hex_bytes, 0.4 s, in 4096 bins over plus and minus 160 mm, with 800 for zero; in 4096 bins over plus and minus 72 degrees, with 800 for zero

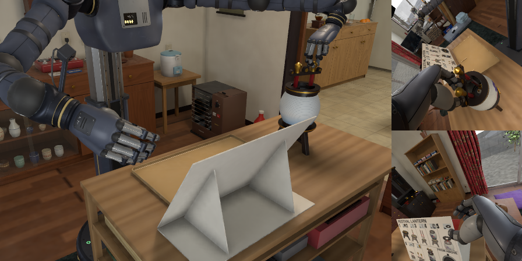R -94 293 620, 73 48 48, 56 -1 -83, 34, tips 15 23 125, 21 71 125, 4 71 125, -12 72 122, -28 74 109. L 420 295 1231, 0 100 0, 81 0 59, 19, tips 15 -28 125, 24 -62 126, 6 -63 126, -10 -40 66, -22 -38 59. Base. Camera 618, 0 41 91, 100 -1 0

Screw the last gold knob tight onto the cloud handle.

800800800800800800A5180080080080080080080080080080080080080080080083281280D800800800F928057907D67F983C7E680082B7E78007FF7E78047F47F2800800800
